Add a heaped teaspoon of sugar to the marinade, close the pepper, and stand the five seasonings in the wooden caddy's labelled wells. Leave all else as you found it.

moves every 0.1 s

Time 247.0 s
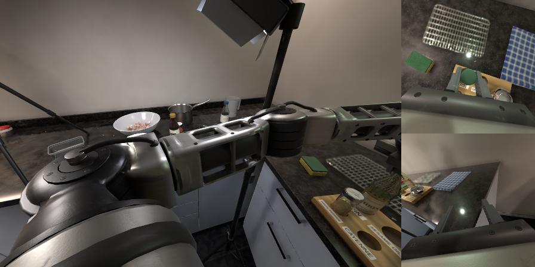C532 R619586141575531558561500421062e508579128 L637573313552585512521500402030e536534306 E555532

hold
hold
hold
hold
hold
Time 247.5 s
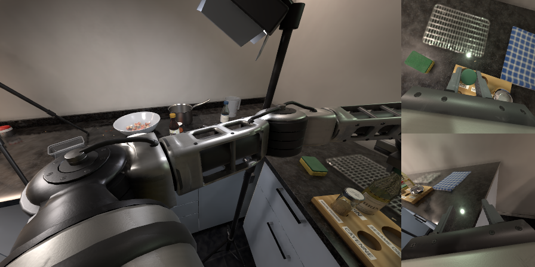C532 R619586141575531558561500421062e508579128 L637573313552585512521500402030e536534306 E555532

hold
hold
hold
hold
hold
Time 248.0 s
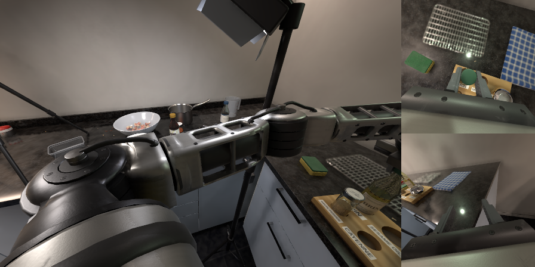C532 R619586141575531558561500421062e508579128 L637573313552585512521500402030e536534306 E555532

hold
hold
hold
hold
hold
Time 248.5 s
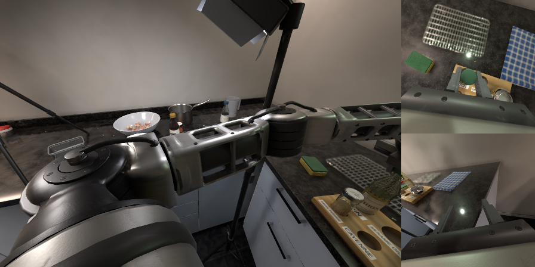C532 R619586141575531558561500421062e508579128 L637573313552585512521500402030e536534306 E555532

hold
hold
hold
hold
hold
